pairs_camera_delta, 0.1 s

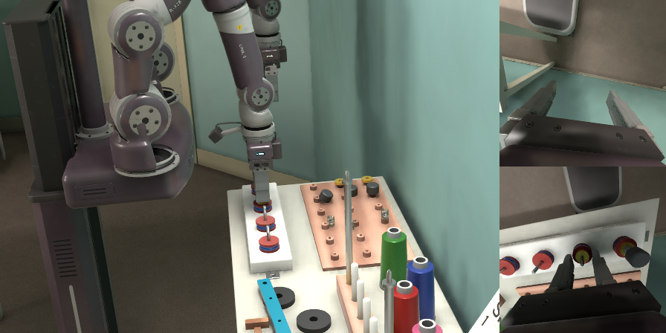R 26 53 1656, 7 91 40, -6 -40 92, 36. L 55 -198 2041, 7 91 41, -8 -40 91, 94. Base. Camera 776, -7 -91 -41

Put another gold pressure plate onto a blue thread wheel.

R: position x=+18 y=-30 z=+1 rotation rx=+0.1 ry=+1.9 rz=+0.8 grip=+1 | L: position x=-1 y=+0 z=+0 rotation rx=+0.1 ry=+0.0 rz=-0.1 | base forward=+0 left=+0 turn_left=+0.0
